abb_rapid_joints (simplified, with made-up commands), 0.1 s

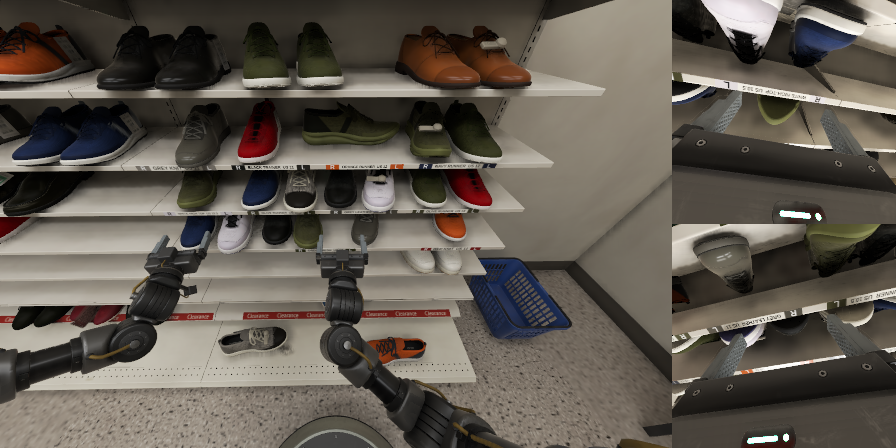R joints 15 -7 -52 100 57 -20 -16, 595 -17 835, 100 0 0, 0 100 0, 110. L joints 35 62 -80 108 60 -34 49, 604 446 835, 99 15 0, -15 99 0, 108. Torso joints 610. Base. Head 0 42. Camera 134 0 1313, 74 0 -67, 0 -100 0
T_ROB_R: MoveAbsJ [14.9,-6.8,-52.1,100.2,56.7,-20.4,-16.0], v10, fine, tool0;
T_ROB_R: g_MoveTo 110.0;
T_ROB_L: MoveAbsJ [35.2,62.1,-80.0,107.8,59.5,-33.6,48.6], v10, fine, tool0;
T_ROB_L: g_MoveTo 108.1;
Set_torso [610.4];
Set_base [0.0,0.0,0.0];
Set_head [-0.1,42.0];

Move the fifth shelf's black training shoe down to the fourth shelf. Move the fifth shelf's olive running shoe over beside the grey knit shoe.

T_ROB_R: MoveAbsJ [14.7,-6.6,-52.2,99.6,56.5,-19.9,-15.3], v200, fine, tool0;
T_ROB_L: MoveAbsJ [35.1,61.7,-80.3,107.1,60.0,-33.2,48.8], v200, fine, tool0;
Set_torso [635.9];
Set_head [0.0,42.0];
